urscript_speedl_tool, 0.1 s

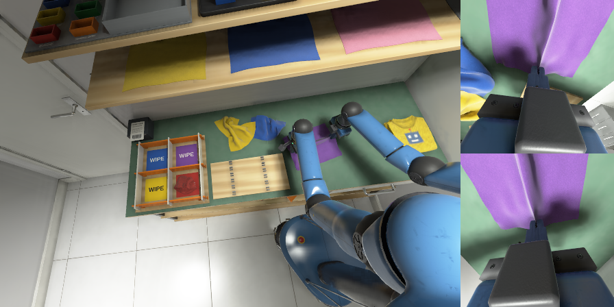R 409 998 487, 0 100 1, -32 -1 95, 3. L 208 998 420, 0 100 1, 32 0 -95, 3. Base. Camera 1044, -10 92 38, 99 11 0

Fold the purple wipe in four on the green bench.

speedl(in_tool([0.006, 0.054, -0.077, -0.06, 0.00, -0.23]), a=5) # right
rq_move(248) # right
speedl(in_tool([0.008, 0.006, -0.078, 0.13, 0.02, -0.26]), a=5) # left
rq_move(249) # left
set_base([0.000, 0.000, 0.00])
